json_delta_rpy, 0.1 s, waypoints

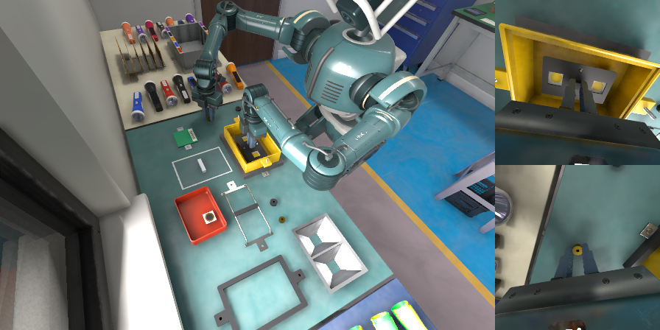R 459 -214 23, 0 -1 -100, -62 78 0, 18. L 376 4 44, 0 0 -100, 0 100 0, 10. Base. Camera 677 506 690, -30 -52 -80, -90 44 5

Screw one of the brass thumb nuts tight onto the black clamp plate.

{"right": {"position": {"x": -0.3, "y": 0.0, "z": 0.2}, "grip": 0.00}, "left": {"position": {"x": 0.0, "y": 0.0, "z": -4.4}, "rotation": {"roll": 0.0, "pitch": 0.1, "yaw": 0.0}, "grip": 0.24}, "base": {"forward": 0.6, "left": 0.8, "turn_left": 0.0}}
